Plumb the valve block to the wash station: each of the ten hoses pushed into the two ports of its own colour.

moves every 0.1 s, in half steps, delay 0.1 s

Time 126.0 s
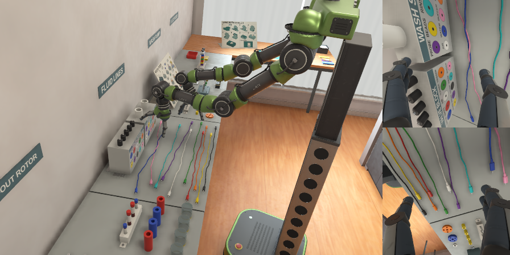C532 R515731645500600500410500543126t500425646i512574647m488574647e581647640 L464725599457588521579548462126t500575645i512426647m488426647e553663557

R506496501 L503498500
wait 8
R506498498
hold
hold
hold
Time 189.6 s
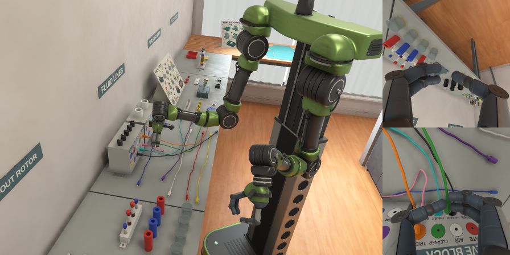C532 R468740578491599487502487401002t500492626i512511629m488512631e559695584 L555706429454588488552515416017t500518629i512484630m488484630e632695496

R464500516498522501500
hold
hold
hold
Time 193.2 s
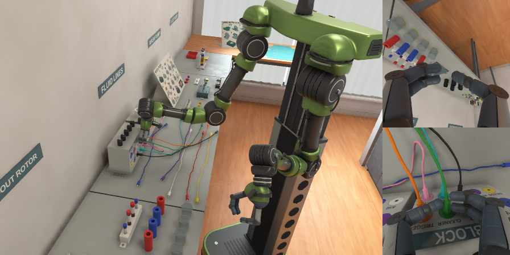C532 R454740581489599487489486402013t500484629i512515630m488515630e543691583 L555706429454588488552515416017t500518629i512484630m488484630e632695496

Rt500499500m500501500
R503496500
R506482501500498500500
R513468497500496500500
R529460492503484500500
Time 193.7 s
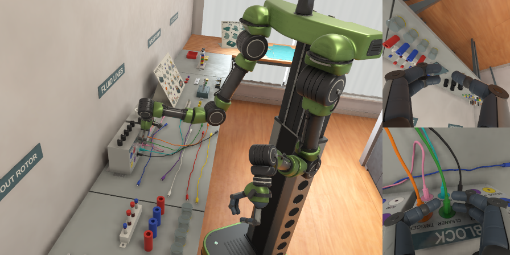C532 R454739582489599487489486402018t500482630i512517631m488517631e543691583 L555706429454588488552515416017t500518629i512484630m488484630e632695496

R545462480504470502500
R556474458506452501500
R557484434507436502500
R556498412508426504500
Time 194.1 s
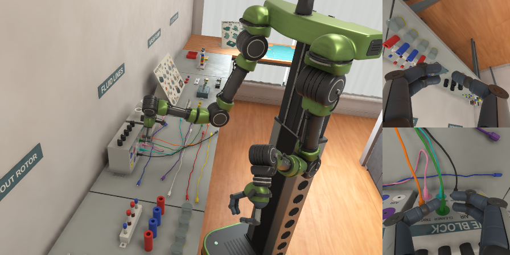C532 R459734579491599488502488401018t500482630i512517631m488517631e549692583 L555706429454588488552515416017t500518629i512484630m488484630e632695496

R556508400509420505500
R557520396509418505500
R560528396508418507500
R564542401506416508500
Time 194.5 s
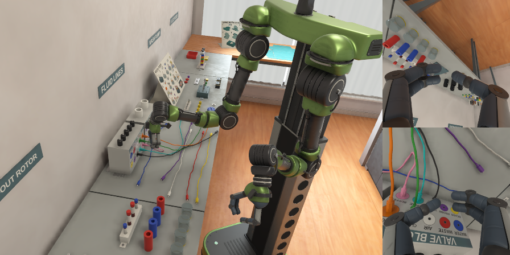C532 R468735564493599489542493410018t500482630i512517631m488517631e559695582 L555706428454588488552515416017t500518629i512484630m488484630e632695496

R565554402505418509500
R564570411505422509500
R561578419502430509500
R547574437501444507500
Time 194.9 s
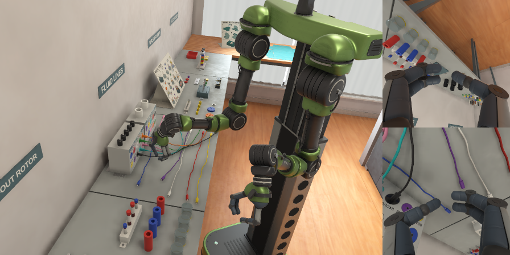C532 R477742549494599491577499436018t500482630i512517631m488517631e570696584 L555706428454588488552515416017t500518629i512484630m488484630e632695496

R535560457498460504500
R521538475
R511520488498490501500
hold
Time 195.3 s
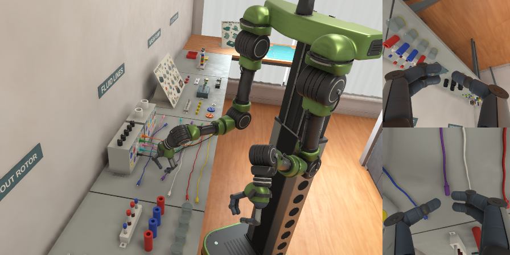C532 R484753540494599490591501458018t500482630i512517631m488517631e575697587 L555706428454588488552515416017t500518629i512484630m488484630e632695496

R503502500500498500500
hold
hold
R501510504
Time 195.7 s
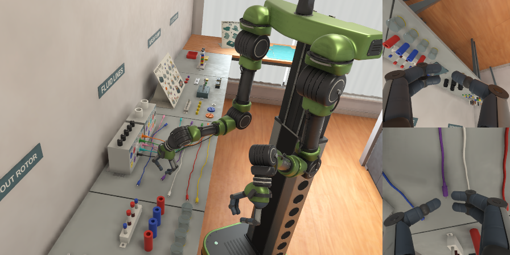C532 R484754540494599490592502460018t500482630i512517631m488517631e575697587 L555706428454588488552515416017t500518629i512484630m488484630e632695496

R502522506
R503540510
R503552510500502500500
R503554510
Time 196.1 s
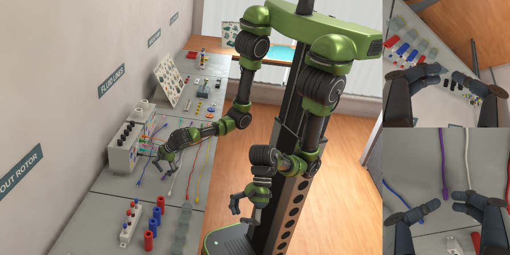C532 R484758540494599490592501460018t500482630i512517631m488517631e575697587 L555706428454588488552515416017t500518629i512484630m488484630e632695496

R502548509t500504500i500496500m500496500
R501532504t500505500i500495500m500495500
Rt500505500i500495500m500495500
Rt500505500i500495500m500495500
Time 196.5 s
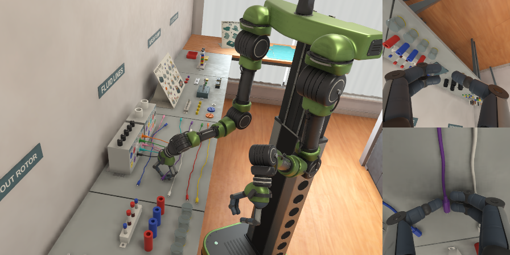C532 R484764541494599490591501459012t500485630i512514631m488515631e575697587 L555706428454588488552515416017t500518629i512484630m488484630e632695496

Rt500501500i500495500m500499500
Rt500499500i500498500
Rt500509494i500493496m500492496
Rt500518487i500487492m500485492
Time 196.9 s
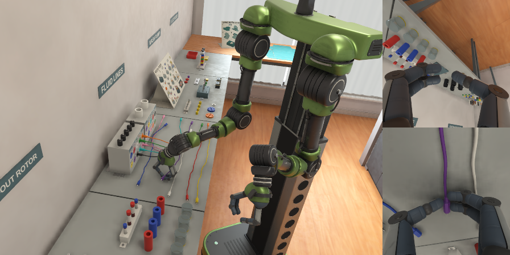C532 R484765541494599490591502459007t500487629i512510631m488513631e575697587 L555706428454588488552515416017t500518629i512484630m488484630e632695496

R501498502t500524480i500482487m500481487
R498482504500504500500t500522482i500482488m500481488
R493462508500512500500t500518486
R480440516500532500500
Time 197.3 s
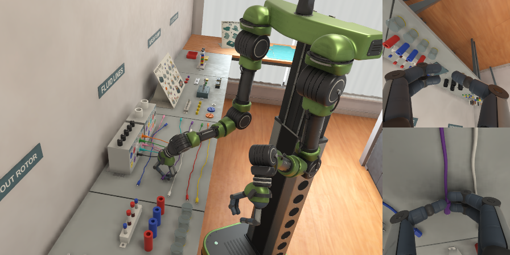C532 R484765541494599490591501459001t500492625i512510630m488512630e575697587 L555706428454588488552515416017t500518629i512484630m488484630e632695496

R466430525500552500500
R452436533502570499500
R446450538502580499500
R444468542500588497500
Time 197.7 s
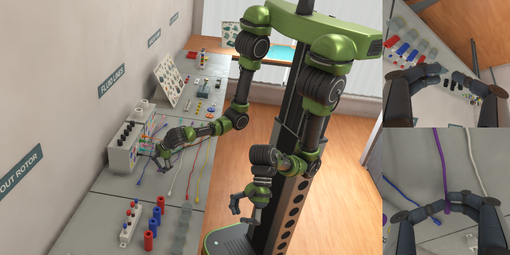C532 R478754545492599492576501435001t500492625i512510630m488512630e571696585 L555706428454588488552515416017t500518629i512484630m488484630e632695496

R448480544500590497500
R451490544500592497500
R454496545500590497500
R453504540500586497500
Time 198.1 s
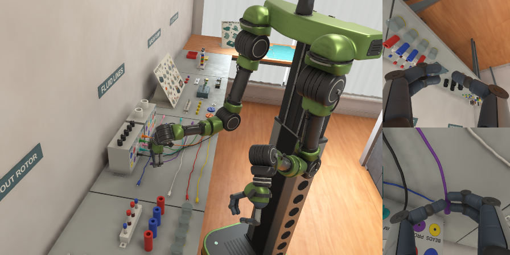C532 R470752552490599496537500407001t500492625i512510630m488511630e560695579 L555706428454588488552515416017t500518629i512484630m488484630e632695496

R450510537502580499500
R448514528502562499500
R451514521502544499500
R464510513502526499500
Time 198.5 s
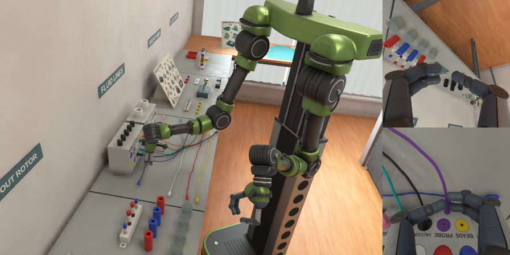C532 R462753557490600500497500400001t500492625i512510630m488511630e547691575 L555706428454588488552515416017t500518629i512484630m488484630e632695496

R481504508
hold
hold
hold
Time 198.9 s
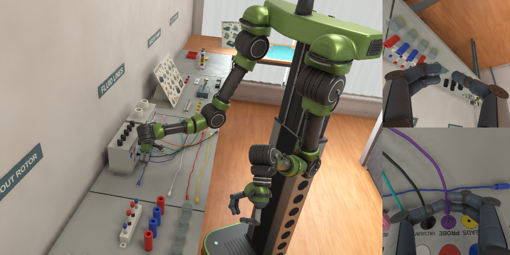C532 R458754559491600501489500401001t500492625i512510630m488511630e541689573 L555706429454588488552515416017t500518629i512484630m488484630e632695496

hold
R490500500
R480500501
R471500502
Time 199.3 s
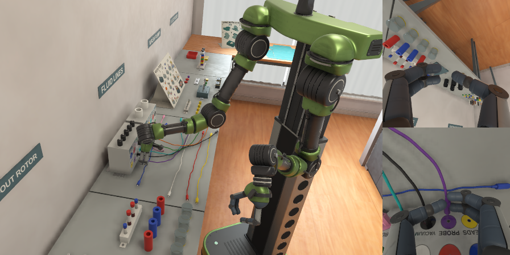C532 R458755559491600502489501401001t500492625i512510630m488511630e540688573 L555706428454588488552515416017t500518629i512484630m488484630e632695496

R470498504
R473498504
R475498504499500498500
R473498504
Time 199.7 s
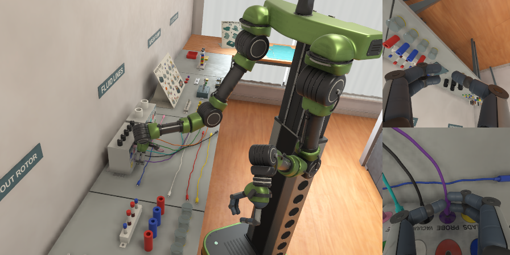C532 R453755559491600502489501401001t500492625i512510630m488511630e536686572 L555706428454588488552515416017t500518629i512484630m488484630e632695496

R469498506499502496500
R464496506499504496500
R459496507
R464496506498502497500
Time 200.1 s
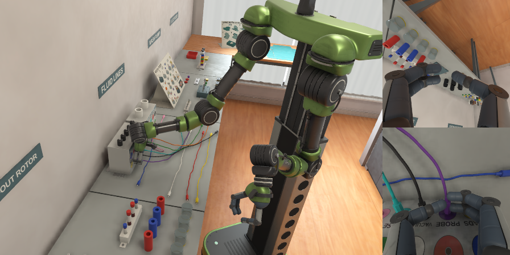C532 R450755560494600501488501401001t500492625i512510630m488512630e531684571 L556706428454588488552515416017t500518629i512484630m488484630e632695496

R471496505
R481498502498500504500
R493498501499498506500
R502498499501498507500
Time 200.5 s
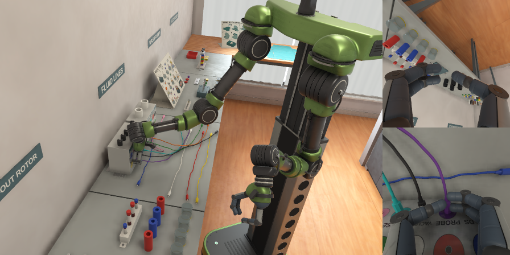C532 R450755560495600501487500401001t500492625i512509630m488512630e529682571 L556706428454588488552516416017t500518629i512484630m488484630e632695496

R507498499
R507498499501498504500
hold
hold
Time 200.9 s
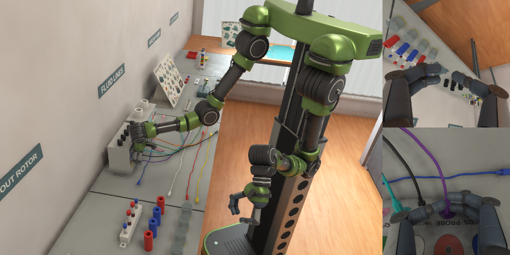C532 R450755560492600501488500401001t500492625i512509630m488511630e532684571 L554706429454588488552515416017t500518629i512484630m488484630e631695496

hold
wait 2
Ri500483489
Rt500513491i500488492m500487491
Rt500501500i500499498m500497497
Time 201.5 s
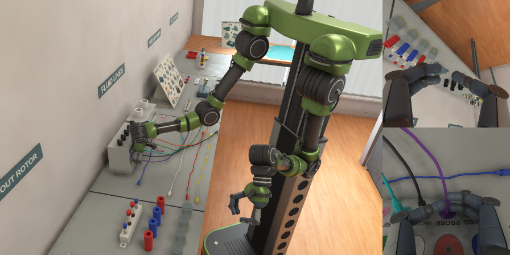C532 R450755560491600501489500401001t500492626i512509630m488511631e533685571 L555706429454588488552515416017t500518629i512484630m488484630e632695496

Rt500492504i500506501m500504500
Rt500490504i500507501m500505500
Rt500490504i500507501m500505500
Ri500504500
Rt500499500i500501500m500501500
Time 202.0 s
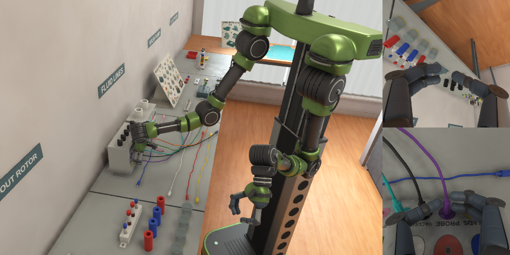C532 R451755559492600501489500401016t500483629i512516631m488516631e533685571 L555706428454588488552515416017t500518629i512484630m488484630e632695496

R503496500
R506482501
R513468497500496500500t500501500
R528462493500484500500t500501500
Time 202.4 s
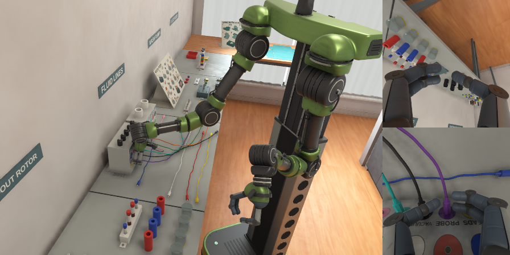C532 R451754559491600501489500401018t500481630i512517631m488517630e534685572 L555706428454588488552515416017t500518629i512484630m488484630e632695496

R544464485500470500500
R559472465500450500500
R569482442501436502500
R573490421500426503500
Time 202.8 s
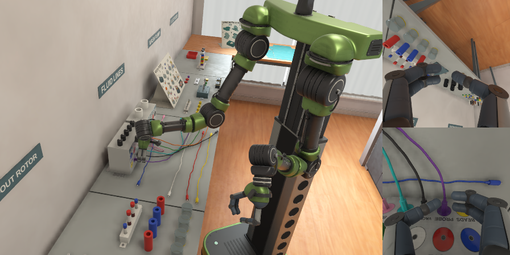C532 R456749557491600500502500400017t500482630i512517631m488517630e541689573 L555706429454588488552515416017t500518629i512484630m488484630e632695496

R573496409500420503500
R574502403500418503500
R575504402500416503500
R578508402500416503500
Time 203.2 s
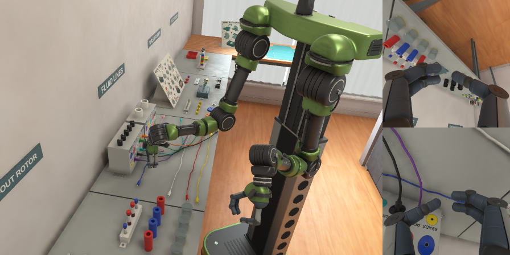C532 R467748544491600497542501409017t500482630i512517631m488517630e554693574 L555706428454588488552515416017t500518629i512484630m488484630e632695496

R579508404498416501500
R580512408498416501500
R580514411497418502500
R576518416497422502500
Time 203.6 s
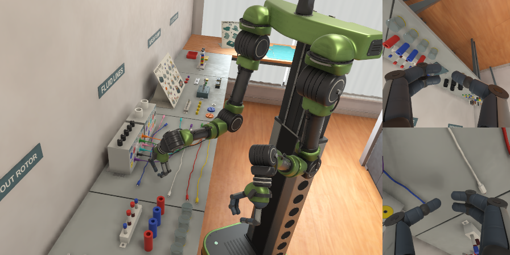C532 R477749530492599493574501433017t500482630i512517631m488517630e563695577 L555706428454588488552515416017t500518629i512484630m488484630e632695496

R571520423497428502500
R558518438497442500500
R545516454497456500500
R527510473497474500500
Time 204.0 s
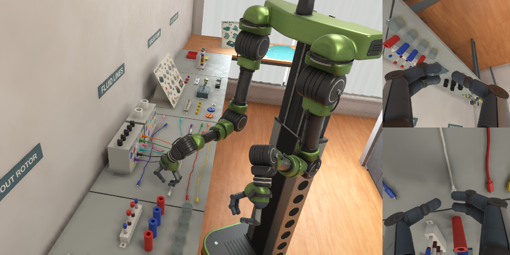C532 R490752515495599490596502473017t500482630i512517631m488517630e569696580 L555706428454588488552515416017t500518629i512484630m488484630e632695496

hold
hold
hold
hold
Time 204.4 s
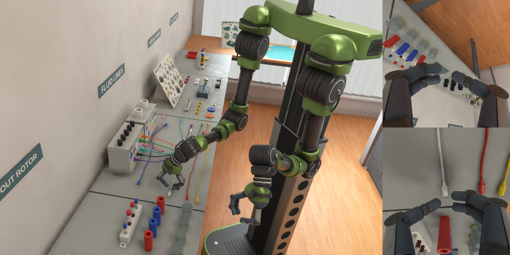C532 R493754512496599488599502484017t500482630i512517631m488517630e570696581 L555706428454588488552515416017t500518629i512484630m488484630e632695496

R501510504
R499522508
R499540511
R499552511500502500500
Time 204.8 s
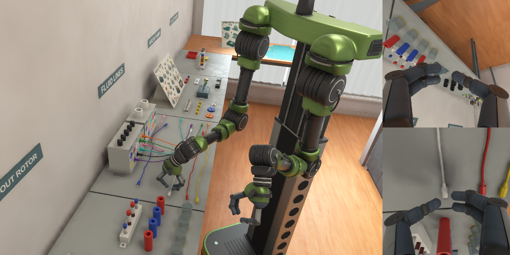C532 R493756512497599488599501484017t500482630i512517631m488517630e570696581 L555706428454588488552515416017t500518629i512484630m488484630e632695496

R499554511
R499546508t500504500i500496500m500496500
R501530504t500505500i500495500m500495500
Rt500505500i500495500m500495500
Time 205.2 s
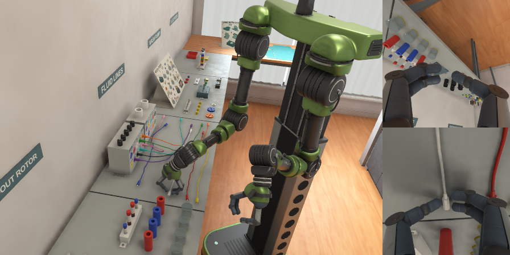C532 R493764514497599488599501483014t500484630i512515631m488515631e570696581 L555706428454588488552515416017t500518629i512484630m488484630e632695496

Rt500505500i500495500m500495500
Rt500500499i500495500m500500501
Rt500499500i500495500m500501500
Rt500506497i500497498m500496498
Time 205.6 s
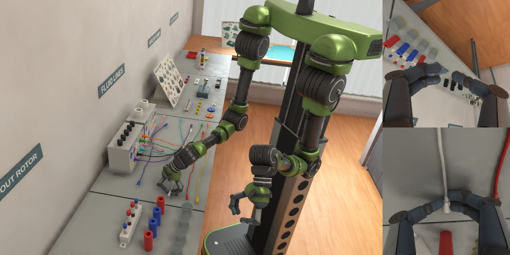C532 R493765514496599488599502483007t500487630i512510631m488513631e570696581 L555706428454588488552515416017t500518629i512484630m488484630e632695496

R501502502t500516490i500491493m500488493
Rt500523482i500485489m500482489
Rt500523481i500482488m500481488
R501498502t500520484i500483489
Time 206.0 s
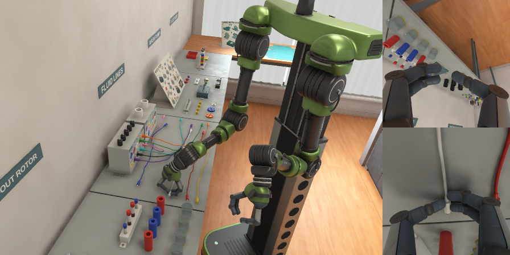C532 R493765514497599488599501483001t500492626i512510630m488512631e570696581 L555706428454588488552515416017t500518629i512484630m488484630e632695496

R499484506500504500500i500482488
R496466511500508500500
R486438527499520498500
R475416546500534497500
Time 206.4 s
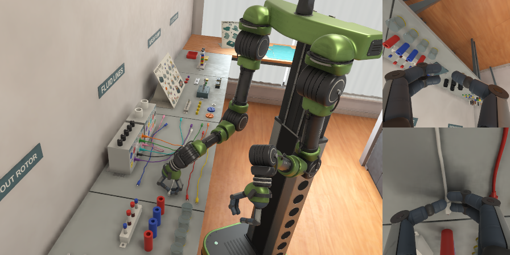C532 R493762515496599488598501481001t500492625i512510630m488512631e570696581 L555706428454588488552515416017t500518629i512484630m488484630e632695496

R461406570499552496500
R452406587498566494500
R444420600497576492500
R442436607497580492500
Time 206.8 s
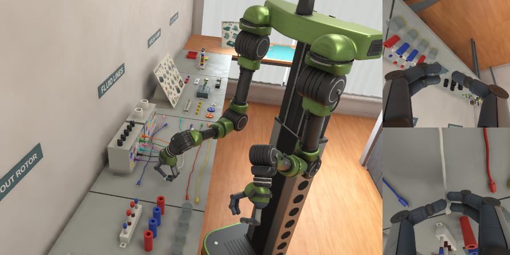C532 R486748525496599488589499455001t500492625i512510630m488512631e569696581 L555706428454588488552515416017t500518629i512484630m488484630e632695496

R443454612497582492500
R444466613497582492500
R447476616497582492500
R451484618495582494500
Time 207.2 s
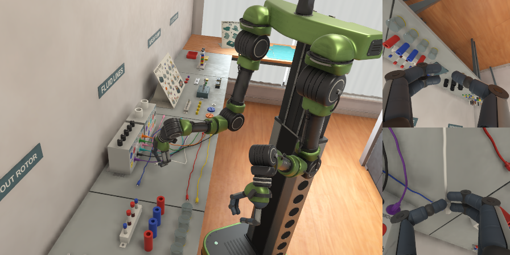C532 R477741542495599488561493421001t500492625i512510630m488512631e565696580 L555706428454588488552515416017t500518629i512484630m488484630e632695496

R453490617493582495500
R453496614493582495500
R450498598495578497500
R449500581496570498500
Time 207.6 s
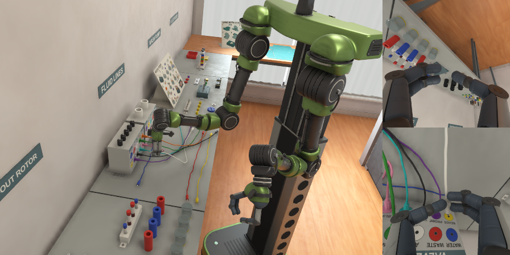C532 R470740558492599487526489404001t500492625i512510630m488512631e558695581 L555706428454588488552515416017t500518629i512484630m488484630e632695496

R451500557497554500500
R455500536497538500500
R469500519
hold
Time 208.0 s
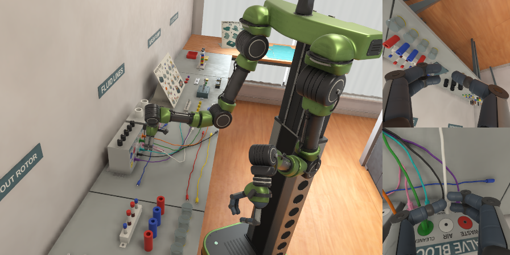C532 R461740569489599487492486401001t500492625i512510630m488512631e550693581 L555706429454588488552515416017t500518629i512484630m488484630e632695496

hold
hold
hold
R487498500
R474498503
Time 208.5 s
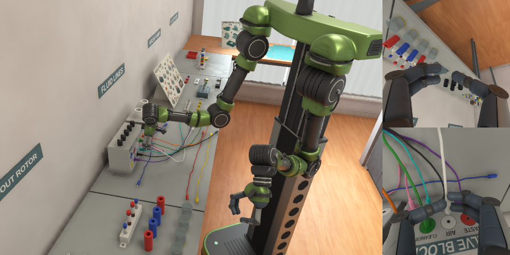C532 R460740570489599487489486402001t500492625i512510630m488512631e548692580 L555706429454588488552515416017t500518629i512484630m488484630e632695496

R467498503
R467498506
R471498505
R474498506
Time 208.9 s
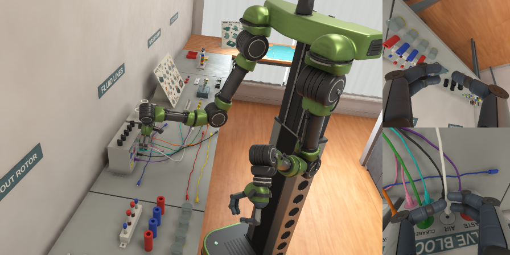C532 R456740570489599487489486402001t500492625i512510630m488512631e544691580 L555706429454588488552515416017t500518629i512484630m488484630e632695496

R474496506499502498500
R467494506500502497500
R461496506499502496500
R455496505499502496500
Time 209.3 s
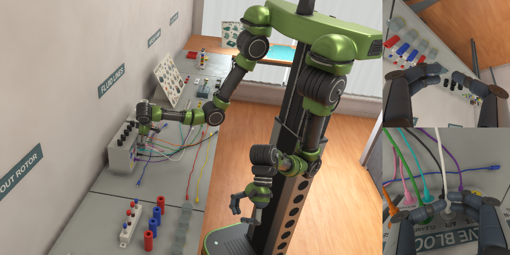C532 R453740571490599487489486402001t500492625i512510630m488512631e540689579 L556706429454588488552515416017t500518629i512484630m488484630e632695496

R463498504
R468496505
R480496503499500506500
R491498502
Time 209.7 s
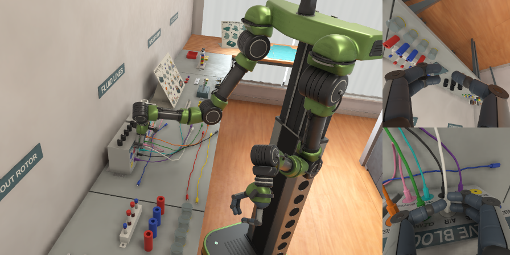C532 R451740571493599487487486402001t500492626i512510630m488512631e536687579 L556706428454588488552516416017t500518629i512484630m488484630e632695496

R498498501501498507500
R504498499
R504498499501498504500
hold
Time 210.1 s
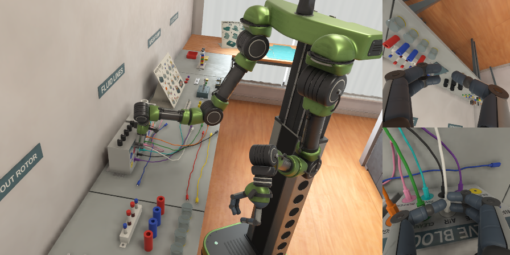C532 R451740571491599487488486402001t500492626i512510630m488512631e538688579 L555706428454588488552515416017t500518629i512484630m488484630e631695496

hold
hold
R503498500
hold
hold
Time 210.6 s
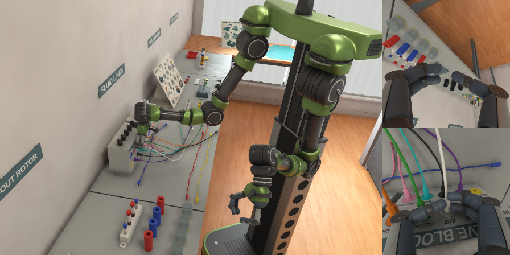C532 R451740571490599488489486402001t500492626i512510630m488512631e539689579 L555706429454588488552515416017t500518629i512484630m488484630e632695496

hold
R504498499
R507498499
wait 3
R497496500
R493496501
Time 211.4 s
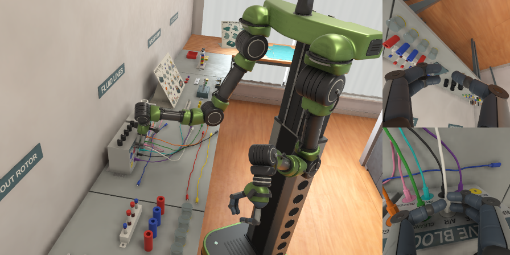C532 R451740571490599487489486402001t500492626i512509630m488512631e540689579 L555706429454588488552515416017t500518629i512484630m488484630e632695496

R496496501
R500496500
Rt500513491i500488492m500486491
Rt500501499i500499498m500496497
